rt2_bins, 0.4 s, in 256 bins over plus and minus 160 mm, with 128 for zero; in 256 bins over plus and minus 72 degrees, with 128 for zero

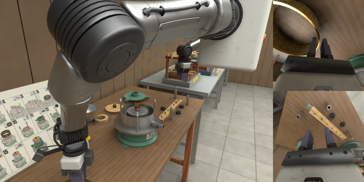R 300 -354 188, 0 0 -100, -79 61 0, 37. L 306 520 69, -1 0 -100, 52 -85 0, 16. Base. Camera -71 789 505, 50 -79 -34, -84 -54 1

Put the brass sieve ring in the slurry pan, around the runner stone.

0 128 128 128 128 128 128 154 128 128 127 128 128 128 255 128 128 128
